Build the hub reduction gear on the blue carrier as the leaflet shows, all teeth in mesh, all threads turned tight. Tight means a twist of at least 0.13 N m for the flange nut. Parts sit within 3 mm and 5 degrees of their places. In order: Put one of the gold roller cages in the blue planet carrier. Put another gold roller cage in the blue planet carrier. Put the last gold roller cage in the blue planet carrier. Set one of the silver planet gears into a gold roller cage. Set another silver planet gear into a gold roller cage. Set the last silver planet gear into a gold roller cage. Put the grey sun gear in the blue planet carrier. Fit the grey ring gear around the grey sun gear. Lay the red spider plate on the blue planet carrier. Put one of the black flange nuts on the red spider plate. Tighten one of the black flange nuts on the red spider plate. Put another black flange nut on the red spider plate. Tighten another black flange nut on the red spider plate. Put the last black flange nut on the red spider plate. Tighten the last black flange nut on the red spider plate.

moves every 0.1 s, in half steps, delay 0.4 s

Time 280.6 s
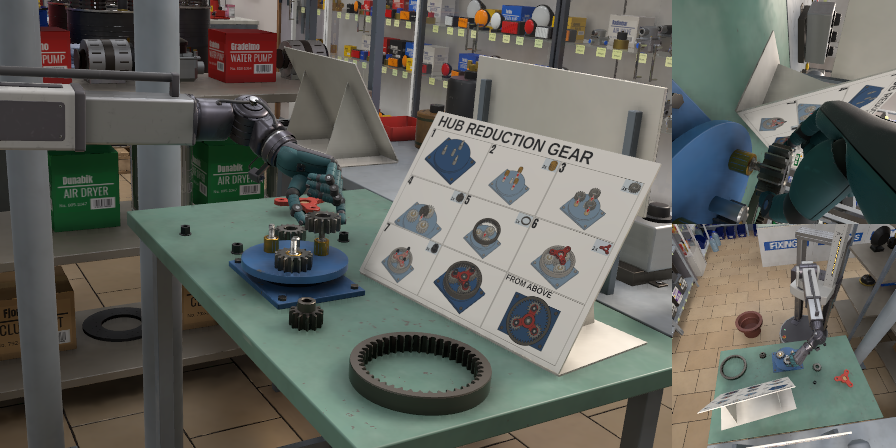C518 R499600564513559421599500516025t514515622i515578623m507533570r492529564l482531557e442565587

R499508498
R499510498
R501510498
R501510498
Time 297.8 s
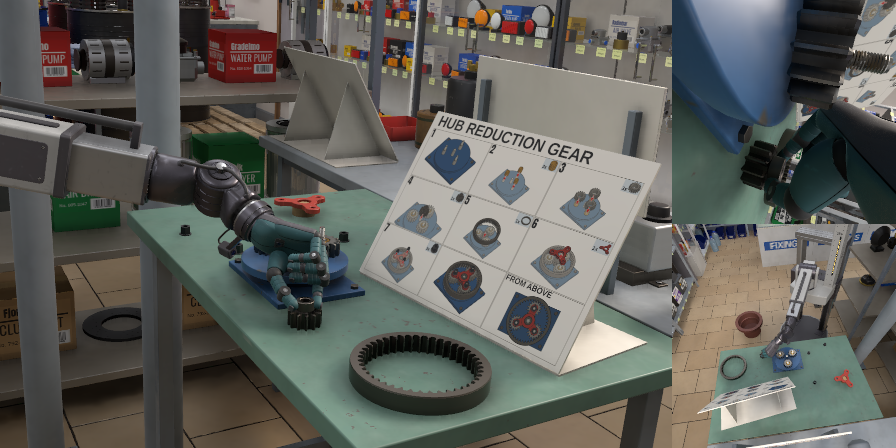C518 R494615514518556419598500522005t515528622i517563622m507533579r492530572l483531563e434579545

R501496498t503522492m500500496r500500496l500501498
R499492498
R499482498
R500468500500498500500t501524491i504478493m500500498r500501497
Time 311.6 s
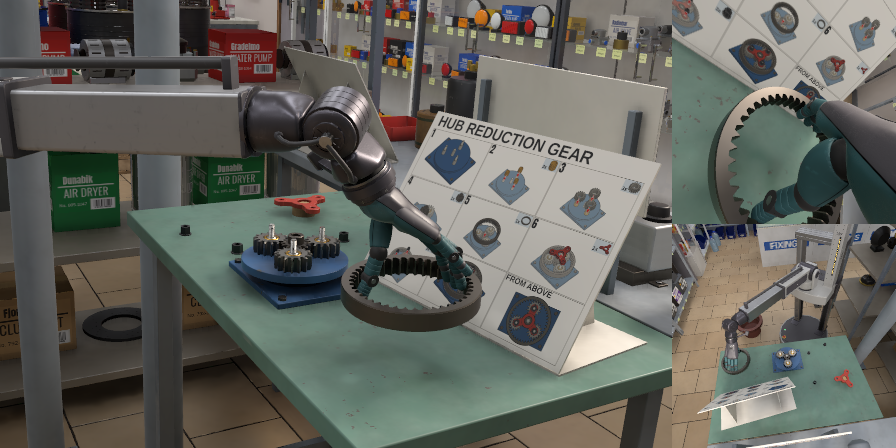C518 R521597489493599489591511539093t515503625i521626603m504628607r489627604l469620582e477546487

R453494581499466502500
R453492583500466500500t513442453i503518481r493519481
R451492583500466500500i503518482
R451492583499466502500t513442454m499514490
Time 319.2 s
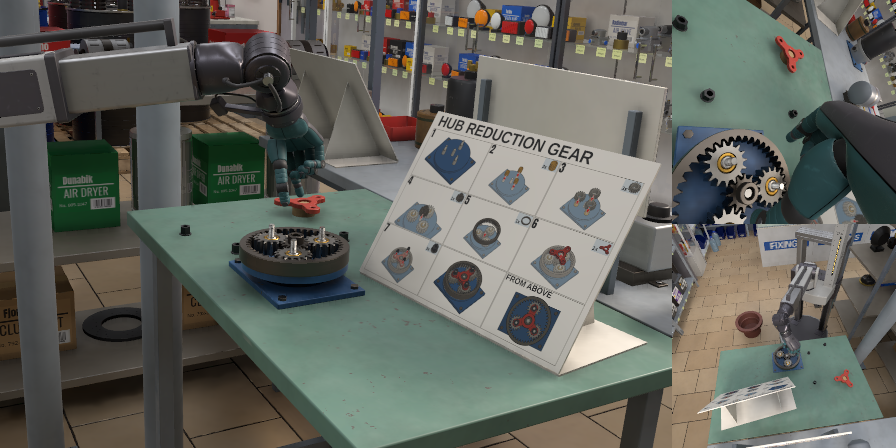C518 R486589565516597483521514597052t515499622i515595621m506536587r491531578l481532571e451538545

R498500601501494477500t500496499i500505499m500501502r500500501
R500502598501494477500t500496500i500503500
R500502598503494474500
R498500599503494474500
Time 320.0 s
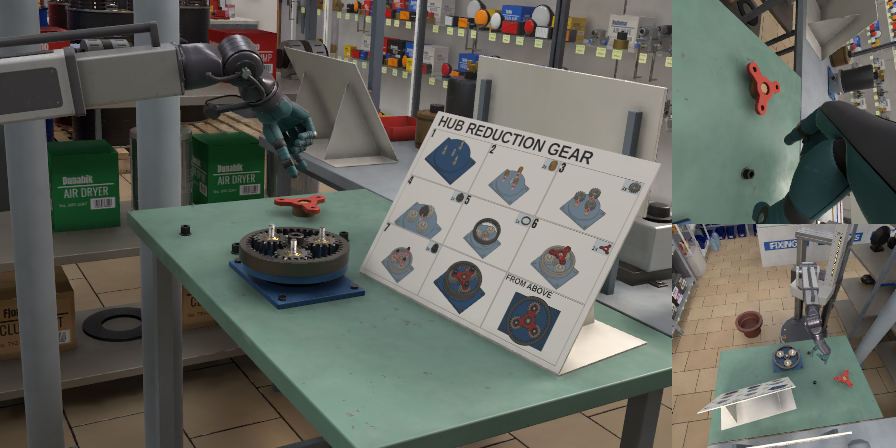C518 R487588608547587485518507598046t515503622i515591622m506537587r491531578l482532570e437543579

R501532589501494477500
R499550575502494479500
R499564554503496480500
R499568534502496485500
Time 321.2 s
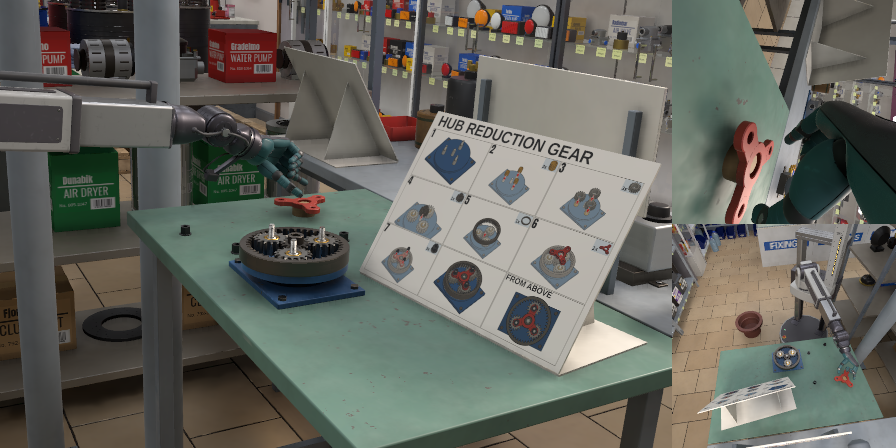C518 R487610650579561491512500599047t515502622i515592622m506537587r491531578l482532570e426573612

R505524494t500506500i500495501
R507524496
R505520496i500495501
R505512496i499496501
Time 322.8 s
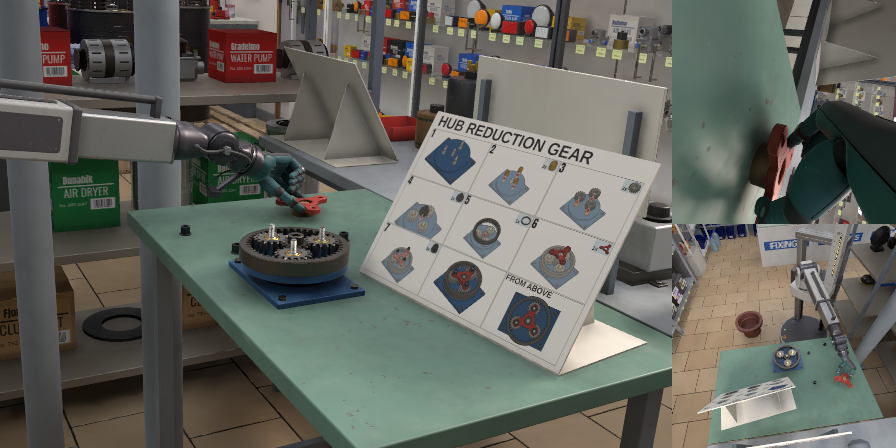C518 R488617650579561491512500599033t515509622i516580623m506535582r492530574l482531566e427579612

Rt501520497i501482498m500500498l501500499
R504498499t501522496i501481498m500500498r500500497l501500499
R504496499t501523496i501479498m500500498l501500499
R504486499t501525495i501478497m500500498r500500497l501500499
R504474499t501526495i502477497m500500498r500500497l501500499
R503454495t499527494i502476496m500500498l501500499
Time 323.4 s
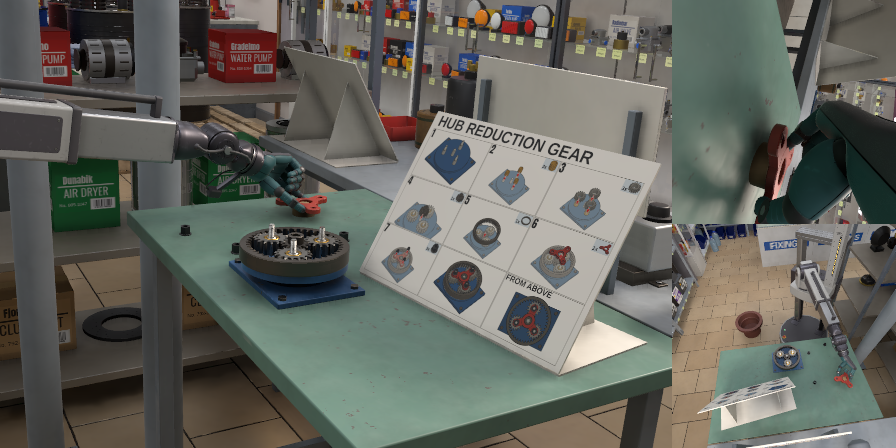C518 R488617650579561490512501599032t516509623i516579623m506533577r492530570l482531563e427579612

R503436491502504499500t499528494i502474496r499500497l501500499
R501424475502508499500t499529494i502473496m500499498l501500499
R499420452499510498500t499530493i502471495r499500497l501500499
R500432429499510498500t500531493i503470495m500500498r500500497l501500499
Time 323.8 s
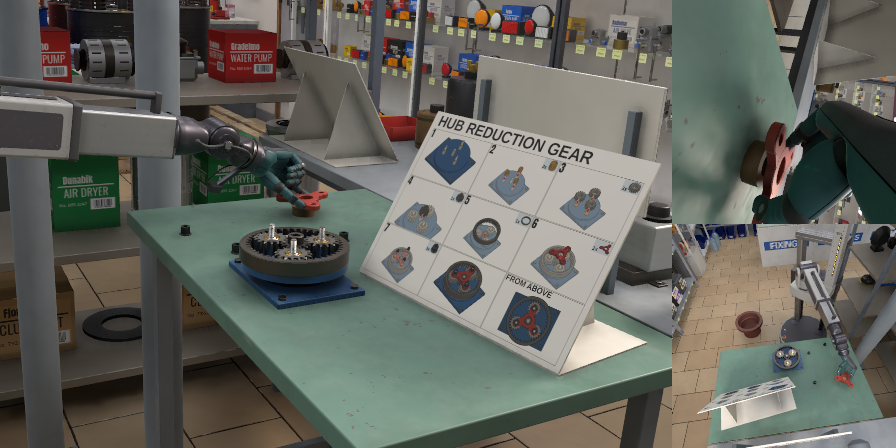C518 R488614650579561490512501599032t518509623i516579623m506533575r492530567l483531561e427577612

R501456412500512500500t500532492i503469494l501500499
R500476400500514500500i503468494m500500498l501500499
R499490396500514500500
R501498396500514500500
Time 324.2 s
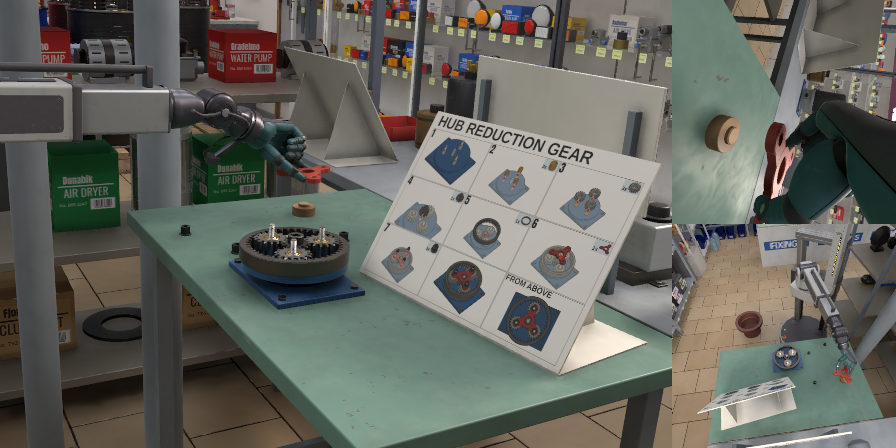C518 R488598642579560486517500599031t517509623i515579623m506532573r492529566l482531559e426564609

R502500395500514500500
R501498398500514500500
R501498396498516501500
R501498396498516501500
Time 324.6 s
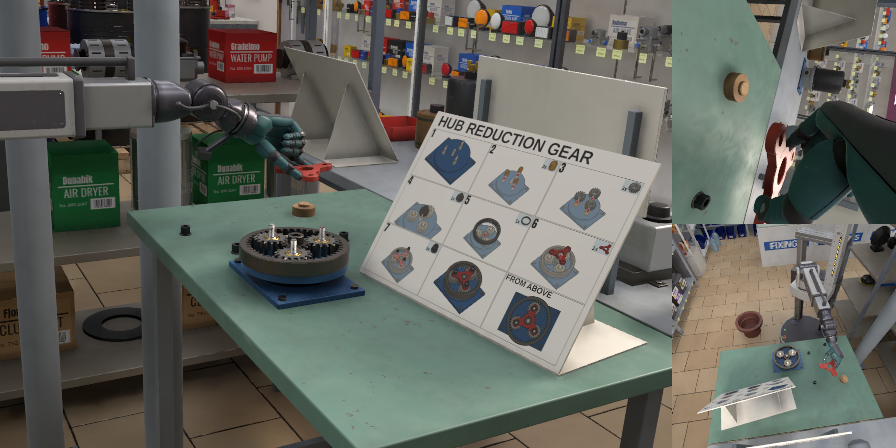C518 R488593620577561479527500596031t516509623i515579623m507533571r492529564l482531558e423559594

R500500394500514500500
R501500396500514500500
R501500398498514501500
R500500402498512501500
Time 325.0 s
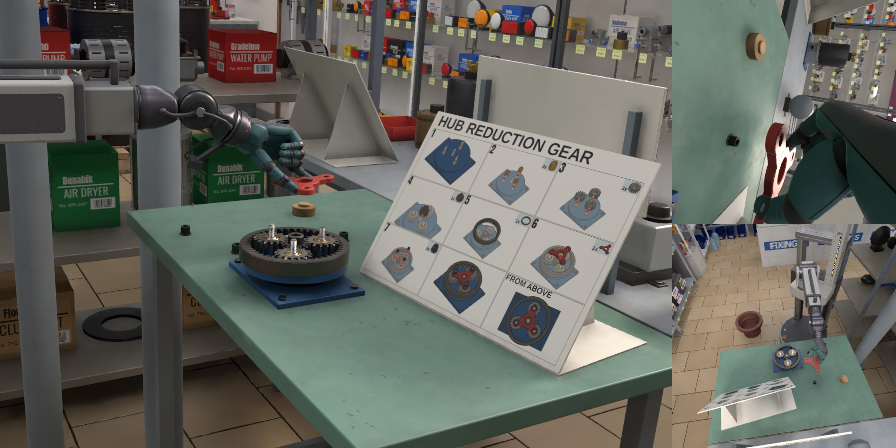C518 R488593598574561471537500593031t516510623i515579623m507533571r492529564l482531558e420559578

R499502411500512500500
R500504423500510500500
R502508435498508501500
R500512452t499532492i504468494m500500499l501500499
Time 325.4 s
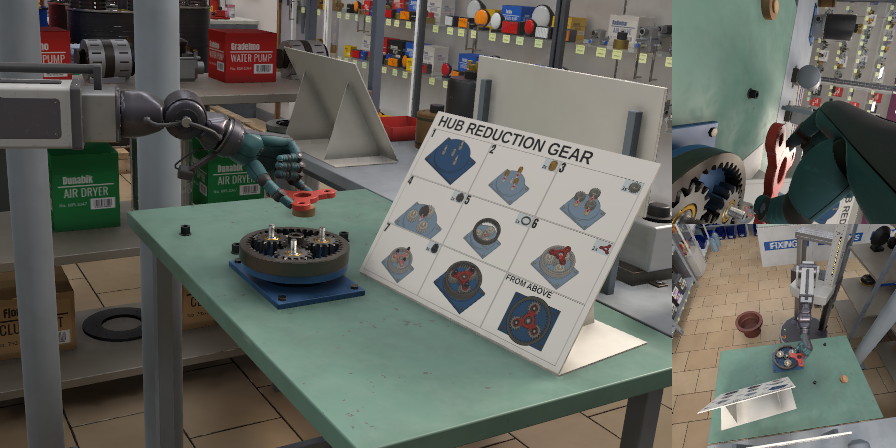C518 R488594575571561464546500589031t516510623i515579623m507533571r492529564l482531558e418559563

R500516471500504500500
R500514485
R500506494
hold
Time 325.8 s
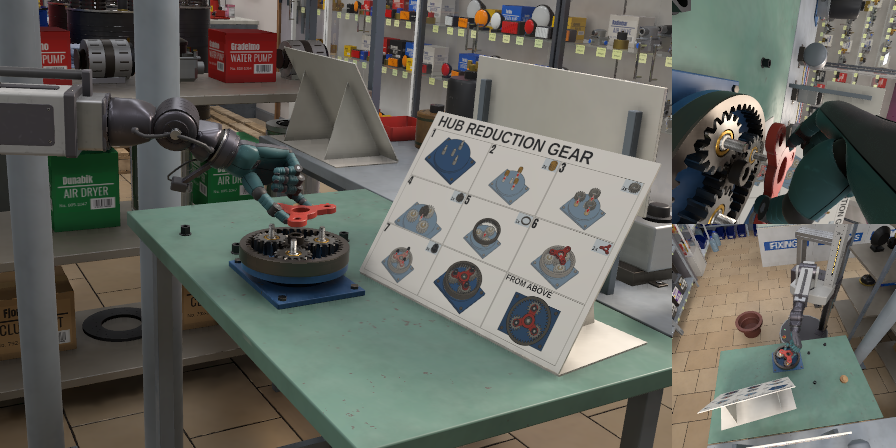C518 R488595560568561460551500586031t516510623i515579623m507533571r492529564l482531558e417560552

hold
hold
hold
hold
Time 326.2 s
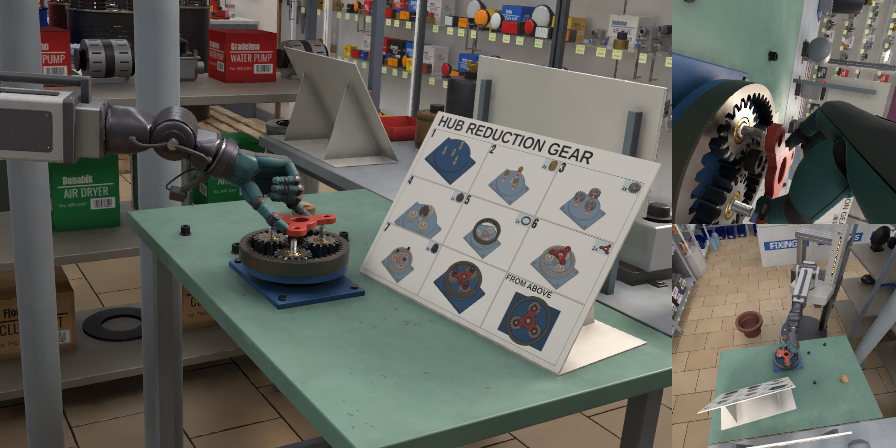C518 R488598556568561458552500585031t515510623i515579623m507533570r492529564l483531557e417563549

R499498498
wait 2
R498500499t502532492
R493502498503498503500
R491504498504494507500
R494506500504494507500
R498508499
R501508498
R501508498
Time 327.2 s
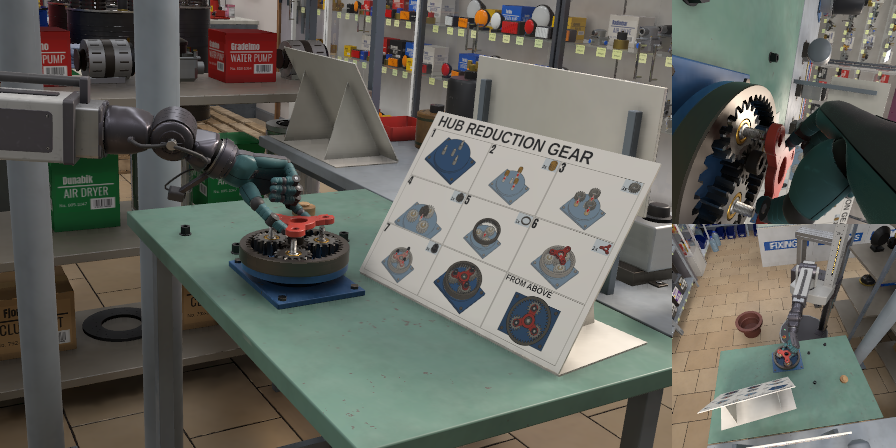C518 R487598556567562459552500586031t515510623i515579623m507533570r492529564l483531557e416563549

R499510498
R499510498
R499508498
R499508498
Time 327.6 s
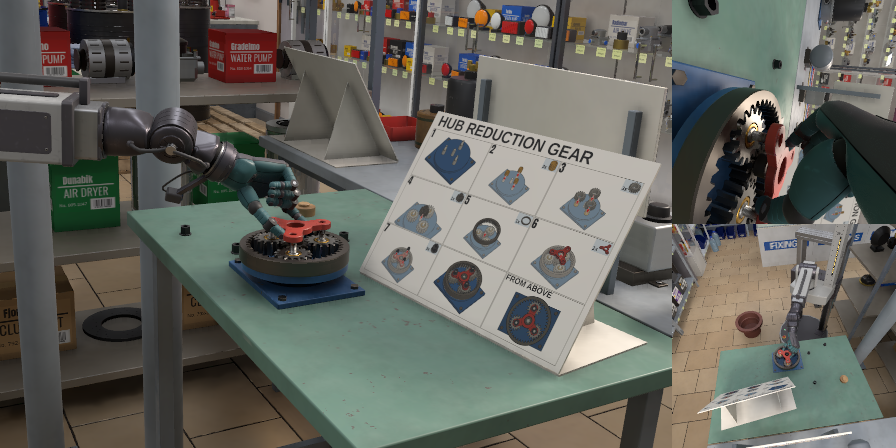C518 R486600557566564462549500587031t515510623i515579623m507533570r492529564l483531557e417563548

R499510498
R499510498
R499508498
R499506498
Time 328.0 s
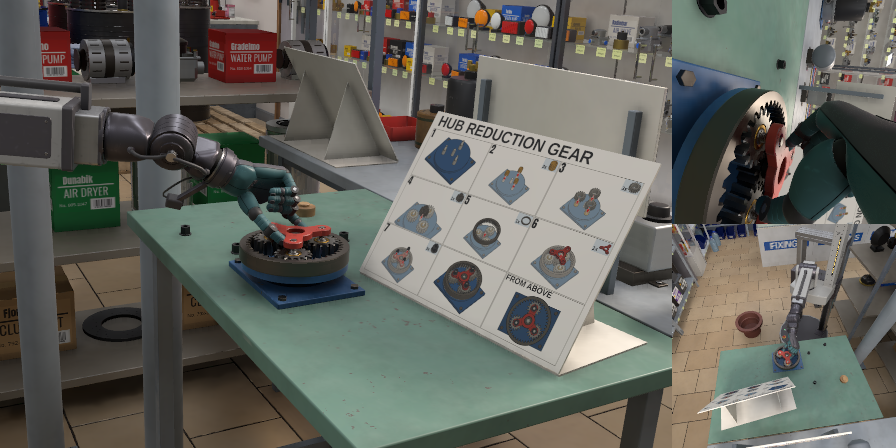C518 R486603557566564462549500587031t515510623i515579623m507533570r492529564l483531557e417565548

Rt505532492
R501498498
hold
hold
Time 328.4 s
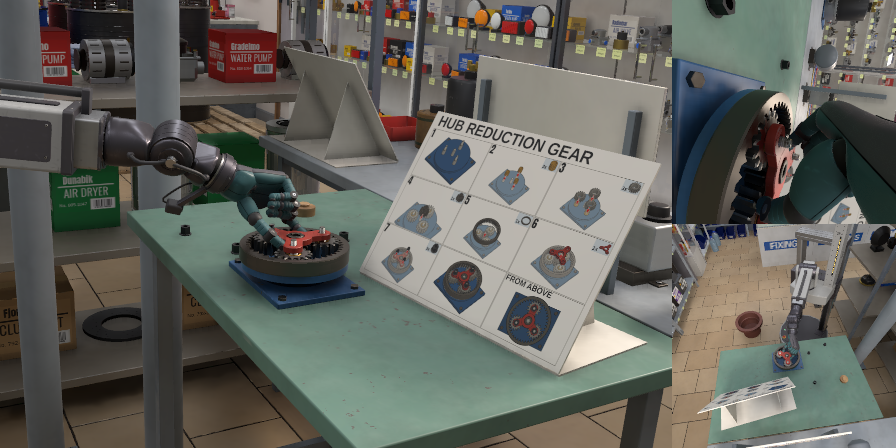C518 R486605557566564462550500587031t514510623i515579623m507533570r492529564l483531557e416567548

hold
hold
hold
R496498501t503517498i501484499
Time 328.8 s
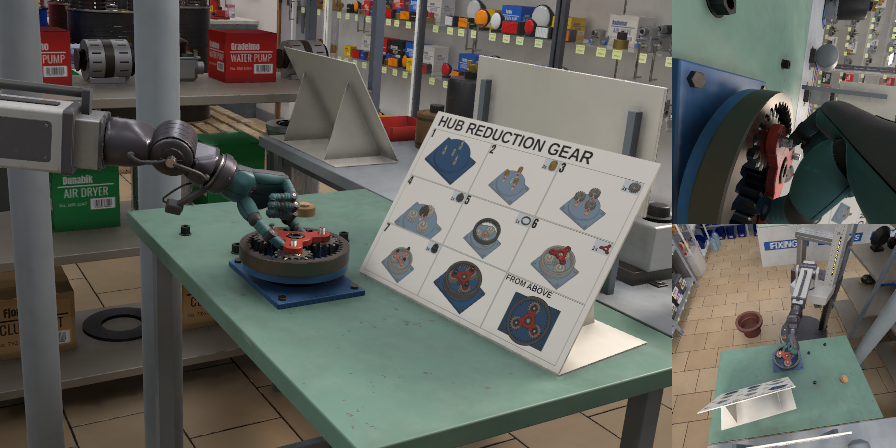C518 R486605557566564462550501587031t514510623i515579623m507533570r492529564l483531557e417567548

R493492504t499500500i500499500l500499500
R493478504t500499500i500501500l500500501
R494462502t500498500l500501500
R501452504t500497500i500504500m500500503r500500502l500500502
R507448508t501496499i500507499m500502508r500499506l500500506
R513468521t501494499i500509499m500502509r500499507l500501510
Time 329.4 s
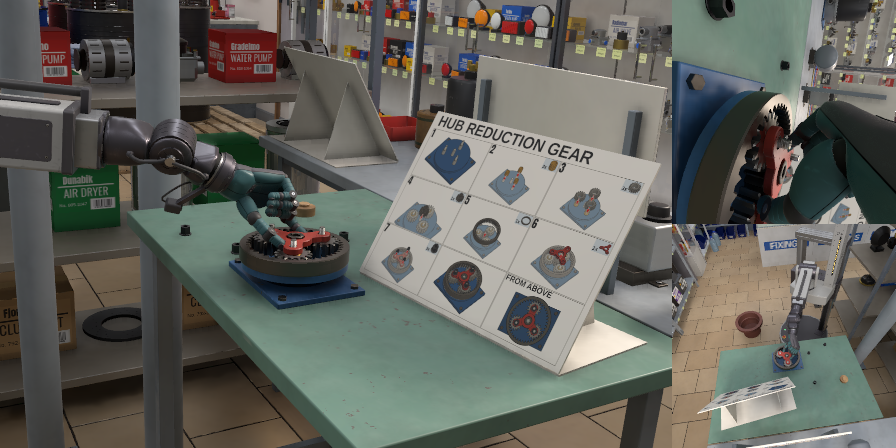C518 R485604557566565462550500587028t514512623i515578623m507533570r492529564l482530556e416567548

R515490529t501494499i500509499m500502509r500499506l501501506
R512498519m500502508r499502507l501500505
Rm500502507l501500505
Rr499502504
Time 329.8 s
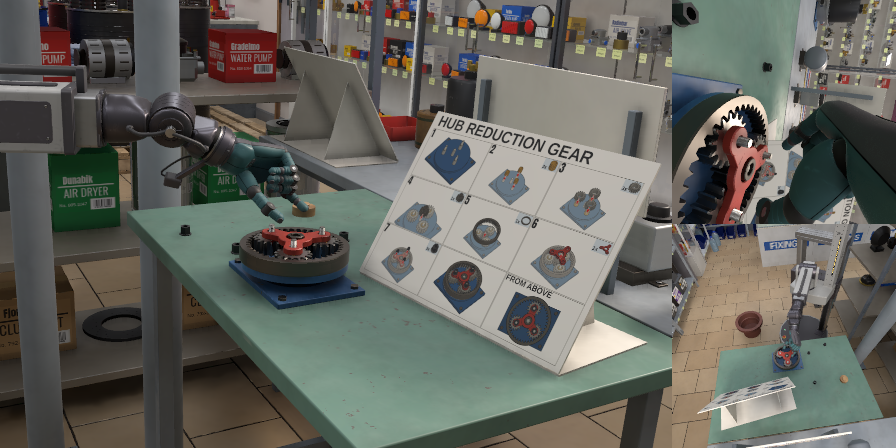C518 R486594559566565462549500587036t514507622i515584623m507533575r492529568l482530560e416559549

Rr500501502
Rt500501500m500500501r500501501l500501502
hold
Rl500501501
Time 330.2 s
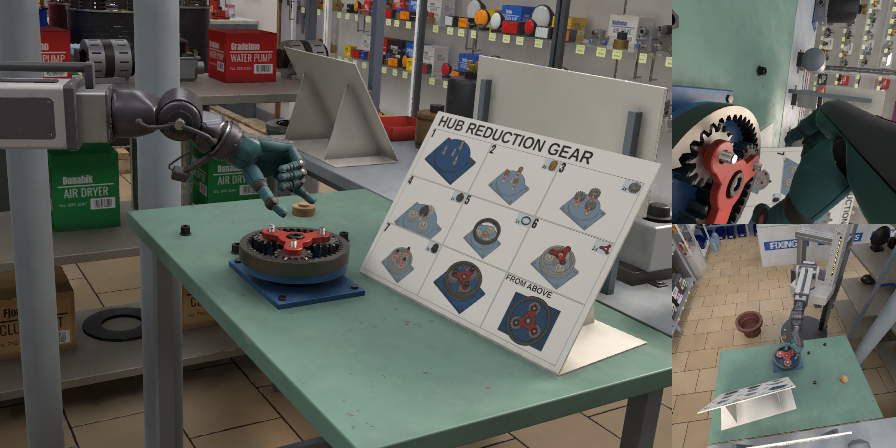C518 R487593563566565462550500587046t515503622i515592622m507536585r491531577l482531568e418558553

R501502498l500501501
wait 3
Rt500499500i500501500m500500501
Rt500496501i501504500m499505509r499501503l500500502
Rt500492500i504508498m498525528r498508523l499505514
Rt500489500i505510498m498544534r495535541l494523530
Rt500490500i504508498m499555525r497561537l489552530
Rr498558518l491561513
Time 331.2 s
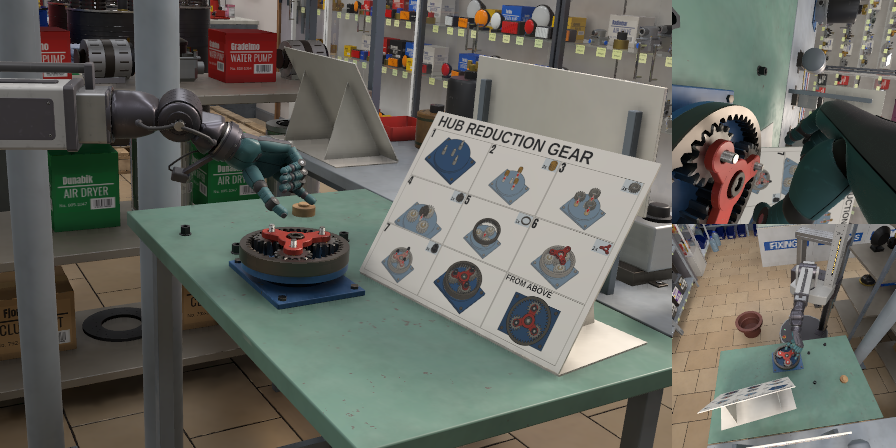C518 R487593563566564462549500587045t515504622i515592622m507536587r491532578l482532570e418558553

Rm500524501r500535502
Ri501501500m500513499r501518497l500520495
Rr500510498
R502494501501500502500t500504500i500497501m500496500r500501498
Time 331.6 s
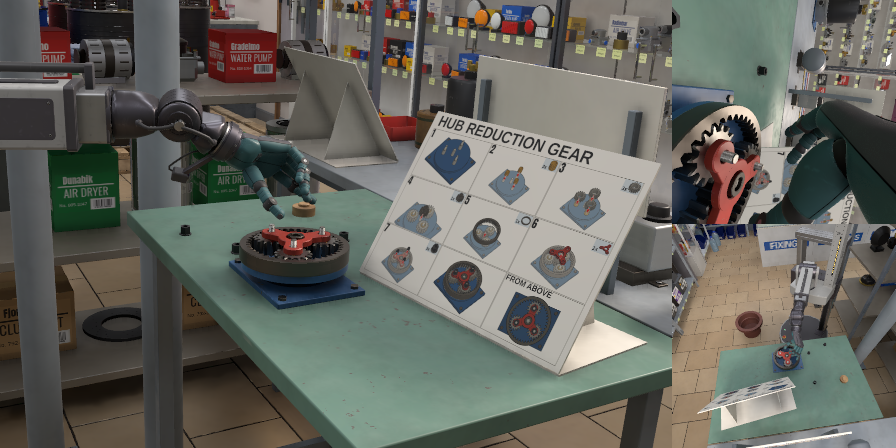C518 R487593563566564462549500587082t515492622i520602620m504578622r487564619l476555601e418558553

R508484512504502505500t500507500i500494502m500489500r500493499l500498501
R517480528507502510500t500510500i500491503m500489500r500490499l500495502
R527484548511502517500t500510500i500490503m500490500r500490500l501493503
R534488565515502523500t500510500i500489502m500490500r500490500
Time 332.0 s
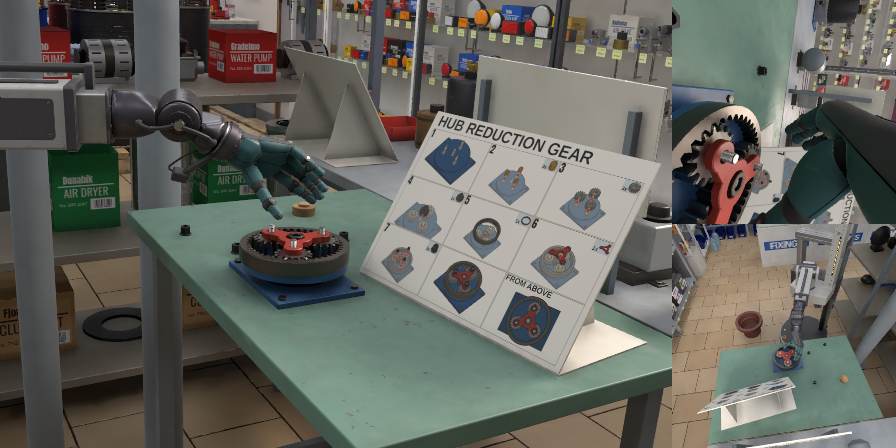C518 R487593563566564462549500587093t515490622i521604619m504604623r488603620l471599600e418558553

R539490574516502527500t500510500i500489502m500489500r500489500l500496502
R541494575519502528500t500509500i500489501m500489500r500489500l500495502
R540496574521502529500t500508500i500489500m500489500r500489500l500494502
R540498572521502529500t500507500m500494500r500489500l500492502
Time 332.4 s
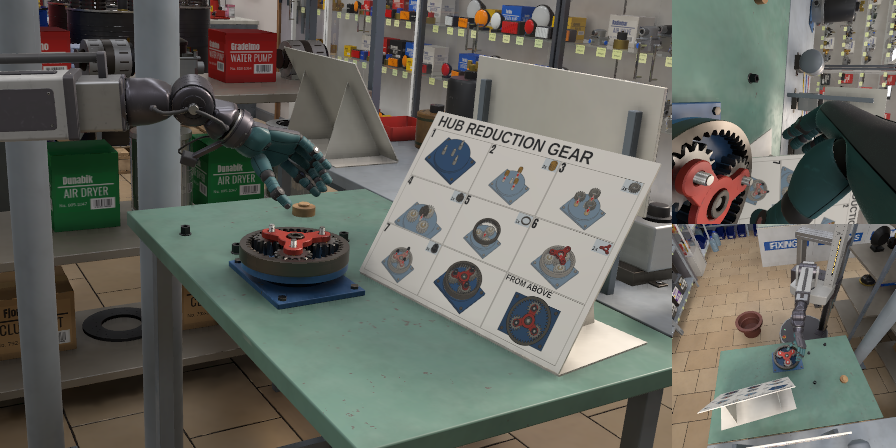C518 R490590570560571465551500586078t515500622i521594622m504592623r488594619l472594602e424553557

R540502572519502530500t500507500i500494500m500494500r500495500l500492502
R537516568519502530500t500507500i500494500m500496500r500495500
R535534563521502527500t500508500l500495501
R529552550521502527500t500499499i500495499m500498499l500493501
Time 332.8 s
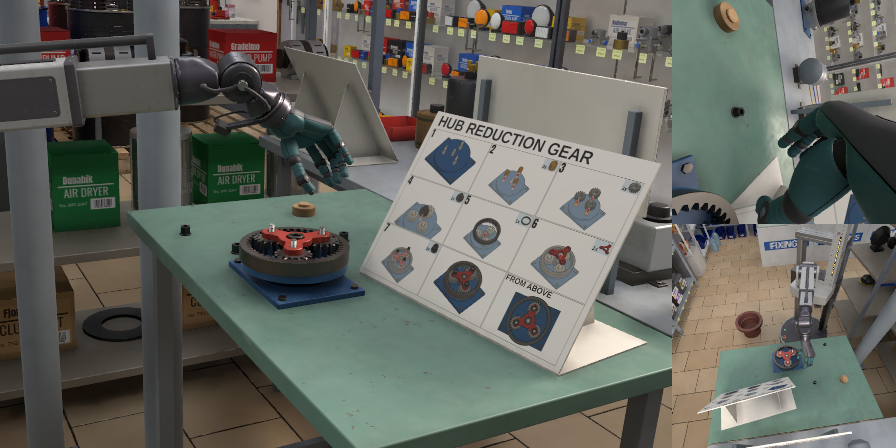C518 R498590587543587474552500585053t515511622i521580623m504578623r488580620l472588605e441546568

R522568533518502526500t501509497i500492499m500496499
R514570519515502523500t500502500i499500500m499500500
R509562508514502519500t500503500i500501500m500499500
R504550501510500512500t501511498i500496499m500498499
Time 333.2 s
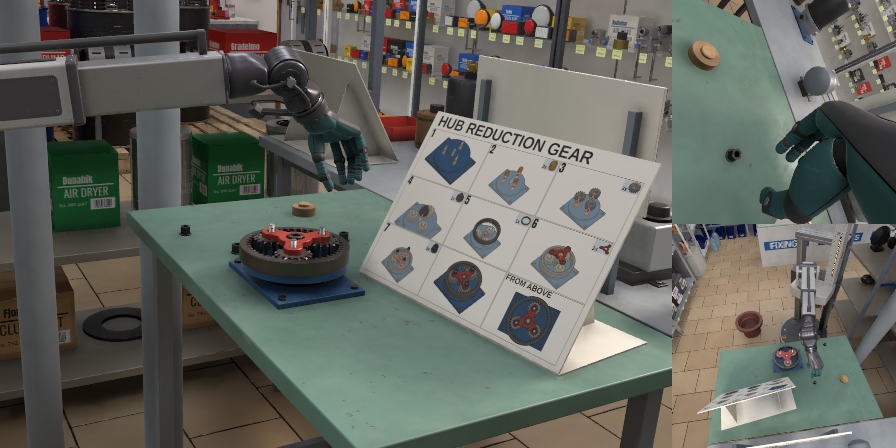C518 R506594603522597486554500584037t515519623i521572623m504572623r488572620l472580607e459546577

R501538498506500507500t500501500i500502500m500501500l501499500
R501526498504500505500
hold
Rl500499500
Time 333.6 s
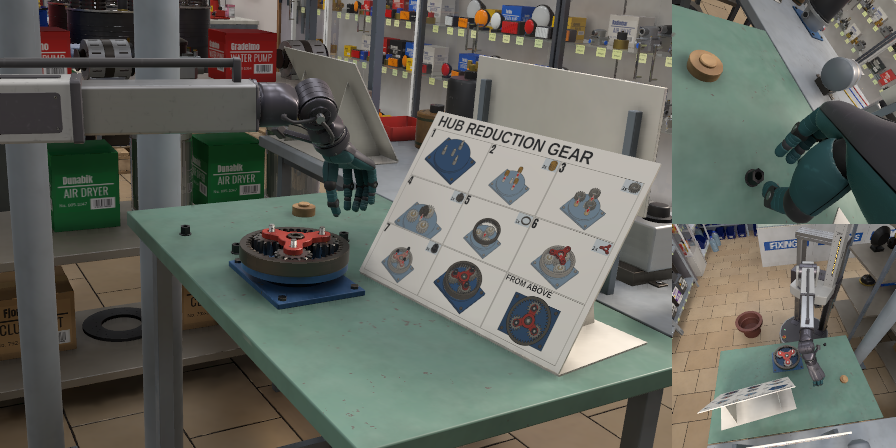C518 R508608609504600498556500583031t515523622i521569623m504570623r488572620l472574607e470557578

hold
hold
hold
R501510498t500501500m500499500r500498500l500495500
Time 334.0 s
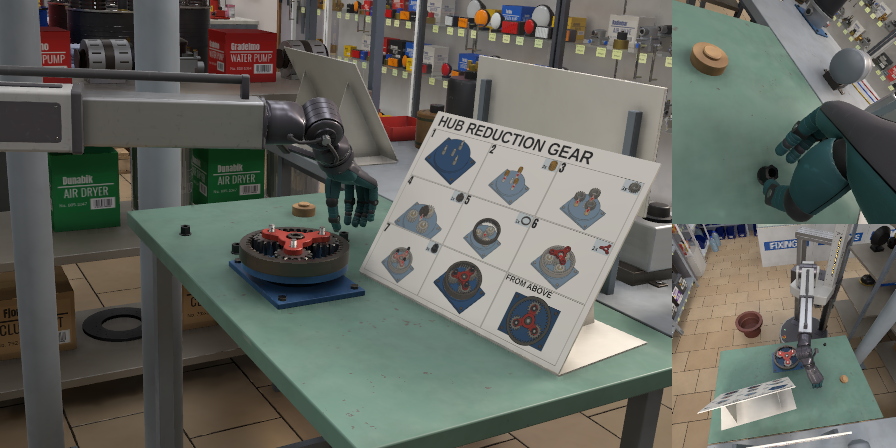C518 R509614609500600500555500583029t515526621i521570623m504570623r488572620l473573607e472563577

R503520497t500504500i500497500m500496500r500495500l500492500
R503520497r500495500
R501516498t500504500i500496500m500496500r500495500l500494500
R499510498t500504500i500496500m500496500r500495500
R499504498i500496500m500496500r500495500l500497500
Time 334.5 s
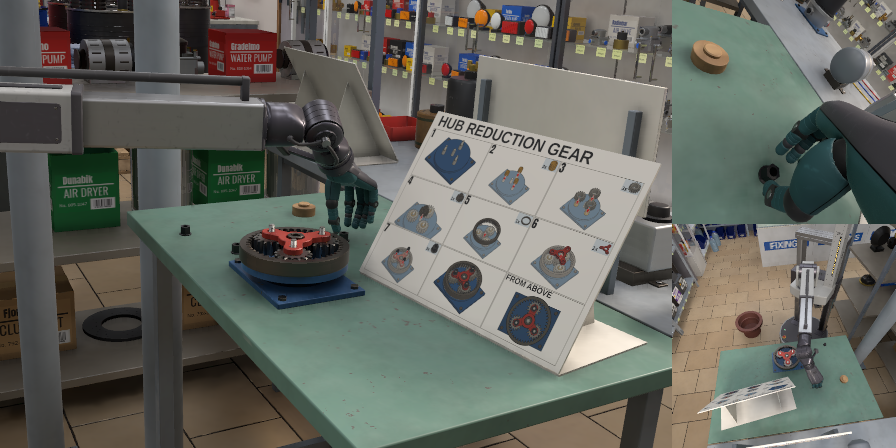C518 R509616609500600500555500583030t515525622i521571623m504570623r488571620l472570607e472563577

Rt500504500i500496500m500496500r500495500l500498500
Rt500504500i500496500m500495500r500495500l500498500
Rt500504500i500496499m500495500r500495500l500497500
Rt500501500i500498500m500495500r500495500
